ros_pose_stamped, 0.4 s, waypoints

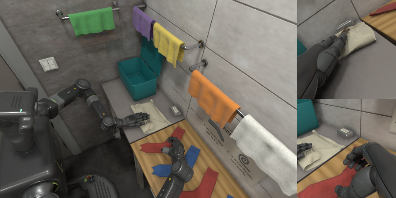R 589 -123 929, -24 64 -73, 89 45 11, 47, tips 15 16 124, 21 78 125, 4 78 125, -13 78 121, -28 80 109. L 530 122 801, 47 -13 -87, -88 -7 -47, 30, tips 56 -104 74, 27 -144 96, 4 -153 102, -17 -145 97, -39 -123 85. Base. Camera 310 -476 1755, 30 61 -73, 90 -44 0
right_pose: {position: {x: 0.5885, y: -0.1225, z: 0.9287}, orientation: {x: -0.471, y: -0.804, z: -0.231, w: 0.282}}
right_gripper: {position: 0.0467}
right_thumb: {thumb_x: 0.0150, thumb_y: 0.0161, thumb_z: 0.1244}
right_index: {index_x: 0.0209, index_y: 0.0776, index_z: 0.1253}
right_middle: {middle_x: 0.0040, middle_y: 0.0779, middle_z: 0.1255}
right_ring: {ring_x: -0.0126, ring_y: 0.0780, ring_z: 0.1212}
right_little: {little_x: -0.0275, little_y: 0.0801, little_z: 0.1088}
left_pose: {position: {x: 0.5304, y: 0.1222, z: 0.8008}, orientation: {x: -0.697, y: 0.671, z: -0.221, w: 0.121}}
left_gripper: {position: 0.0300}
left_thumb: {thumb_x: 0.0556, thumb_y: -0.1037, thumb_z: 0.0744}
left_index: {index_x: 0.0272, index_y: -0.1443, index_z: 0.0960}
left_middle: {middle_x: 0.0044, middle_y: -0.1531, middle_z: 0.1018}
left_ring: {ring_x: -0.0173, ring_y: -0.1448, ring_z: 0.0971}
left_little: {little_x: -0.0395, little_y: -0.1232, little_z: 0.0852}
base: {forward: 0.0000, left: 0.0000, turn_left: 0.000}

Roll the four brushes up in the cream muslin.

right_pose: {position: {x: 0.5887, y: -0.1224, z: 0.9287}, orientation: {x: -0.471, y: -0.804, z: -0.231, w: 0.282}}
right_gripper: {position: 0.0470}
right_thumb: {thumb_x: 0.0152, thumb_y: 0.0163, thumb_z: 0.1244}
right_index: {index_x: 0.0208, index_y: 0.0777, index_z: 0.1253}
right_middle: {middle_x: 0.0040, middle_y: 0.0774, middle_z: 0.1254}
right_ring: {ring_x: -0.0126, ring_y: 0.0781, ring_z: 0.1212}
right_little: {little_x: -0.0275, little_y: 0.0803, little_z: 0.1088}
left_pose: {position: {x: 0.5412, y: 0.1219, z: 0.8003}, orientation: {x: -0.698, y: 0.671, z: -0.220, w: 0.119}}
left_gripper: {position: 0.0269}
left_thumb: {thumb_x: 0.0558, thumb_y: -0.1035, thumb_z: 0.0745}
left_index: {index_x: 0.0257, index_y: -0.1401, index_z: 0.1002}
left_middle: {middle_x: 0.0039, middle_y: -0.1534, middle_z: 0.1020}
left_ring: {ring_x: -0.0184, ring_y: -0.1442, ring_z: 0.0978}
left_little: {little_x: -0.0393, little_y: -0.1227, little_z: 0.0858}
